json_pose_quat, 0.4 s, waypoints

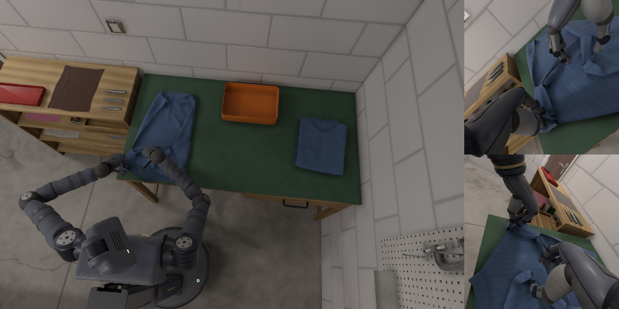R 562 75 867, 1 0 -100, 60 80 1, 45, tips 15 17 124, 21 77 125, 4 77 125, -13 77 122, -28 80 109. L 528 233 835, 0 0 -100, -99 14 0, 0, tips 14 -39 125, 22 -52 126, 7 -52 126, -13 -47 121, -27 -49 109. Base. Camera 42 -410 2361, 36 2 -93, 7 -100 0
{"right": {"position": [0.562, 0.075, 0.867], "rotation": [0.002, 0.317, 0.949, 0.003], "gripper": 0.045, "thumb": [0.015, 0.017, 0.124], "index": [0.021, 0.077, 0.125], "middle": [0.004, 0.077, 0.125], "ring": [-0.013, 0.077, 0.122], "little": [-0.028, 0.080, 0.109]}, "left": {"position": [0.528, 0.233, 0.835], "rotation": [0.000, -0.656, 0.754, -0.002], "gripper": 0.000, "thumb": [0.014, -0.039, 0.125], "index": [0.022, -0.052, 0.126], "middle": [0.007, -0.052, 0.126], "ring": [-0.013, -0.047, 0.121], "little": [-0.027, -0.049, 0.109]}, "base": [0.000, 0.000, 0.000]}

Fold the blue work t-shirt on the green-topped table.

{"right": {"position": [0.586, 0.033, 0.908], "rotation": [0.014, 0.390, 0.921, 0.023], "thumb": [0.015, 0.016, 0.124], "index": [0.021, 0.077, 0.126], "middle": [0.004, 0.077, 0.126], "ring": [-0.012, 0.077, 0.122]}, "left": {"rotation": [-0.001, -0.657, 0.754, 0.003], "gripper": 0.001, "thumb": [0.022, -0.085, 0.096], "index": [0.018, -0.025, 0.112], "middle": [0.005, -0.038, 0.118]}}
